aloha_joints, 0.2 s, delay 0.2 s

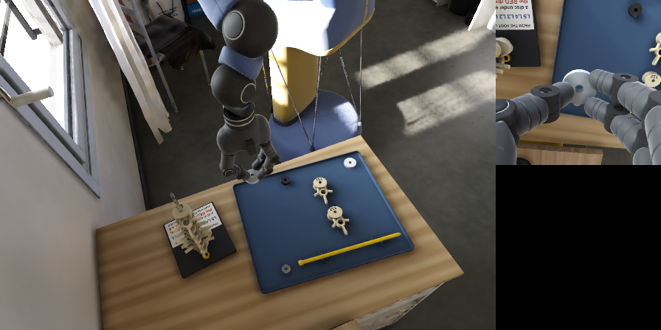R joints 16 132 -36 100 -66 37 25, 393 -867 288, 1 0 -100, 44 90 1, 11, tips 0 -16 176, 15 19 179, -15 17 179. Torso joints 504. Base. Camera 742 -1154 935, -46 37 -81, 74 67 -11
[0.272, 2.304, -0.628, 1.750, -1.157, 0.638, 0.439, 0.07, 0.000, -0.016, 0.176, 0.015, 0.019, 0.179, -0.015, 0.017, 0.179, 0.504, 0.000, 0.000, 0.000]

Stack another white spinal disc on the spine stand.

[0.135, 2.349, -0.677, 1.449, -1.184, 0.809, 0.173, 0.00, 0.000, -0.003, 0.171, 0.015, 0.008, 0.175, -0.015, 0.006, 0.174, 0.503, 0.000, 0.000, 0.000]
